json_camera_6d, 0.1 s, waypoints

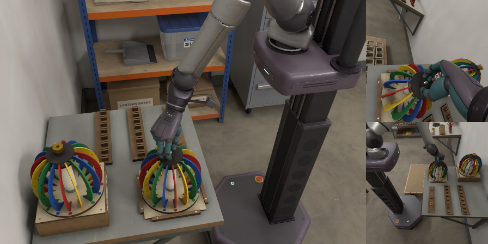R -40 92 1078, -2 75 67, -49 58 -66, 24, tips 15 27 124, 24 66 125, 6 65 125, -10 43 56, -22 42 51. Base. Camera 991, 1 -74 -67
{"arm": {"position": [-0.040, 0.092, 1.078], "rotation": [0.873, 0.335, -0.354, -0.487, 0.576, -0.657], "gripper": 0.024, "thumb": [0.015, 0.027, 0.124], "index": [0.024, 0.066, 0.125], "middle": [0.006, 0.065, 0.125], "ring": [-0.010, 0.043, 0.056], "little": [-0.022, 0.042, 0.051]}, "base": [0.000, 0.000, 0.000]}

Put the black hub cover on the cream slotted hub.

{"arm": {"position": [-0.039, 0.064, 1.060], "rotation": [0.873, 0.336, -0.353, -0.487, 0.572, -0.661], "gripper": 0.048, "thumb": [0.015, 0.014, 0.124], "index": [0.024, 0.079, 0.125], "middle": [0.006, 0.079, 0.125], "ring": [-0.010, 0.040, 0.059], "little": [-0.021, 0.040, 0.056]}, "base": [0.000, 0.000, 0.000]}
